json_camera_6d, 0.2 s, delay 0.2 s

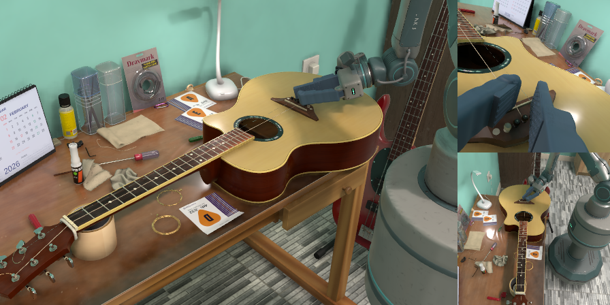R 177 -148 1403, -96 25 16, -1 -57 82, 16. Camera 786, 1 -83 -56
{"arm": {"position": [0.177, -0.148, 1.403], "rotation": [-0.296, -0.783, -0.547, -0.007, -0.571, 0.821], "gripper": 0.016}}

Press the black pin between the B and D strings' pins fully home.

{"arm": {"position": [0.178, -0.137, 1.410], "rotation": [-0.298, -0.783, -0.546, -0.008, -0.570, 0.821], "gripper": 0.016}}
